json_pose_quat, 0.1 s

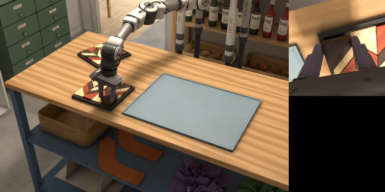R 960 -103 61, 8 -12 -99, 0 -99 12, 48. Base. Camera 2057 756 1009, -71 -43 -56, -51 86 -2
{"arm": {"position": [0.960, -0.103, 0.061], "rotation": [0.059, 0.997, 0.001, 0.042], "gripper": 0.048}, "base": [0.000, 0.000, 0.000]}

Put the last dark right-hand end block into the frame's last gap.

{"arm": {"position": [0.958, -0.103, 0.054], "rotation": [0.057, 0.998, 0.004, 0.039], "gripper": 0.038}}
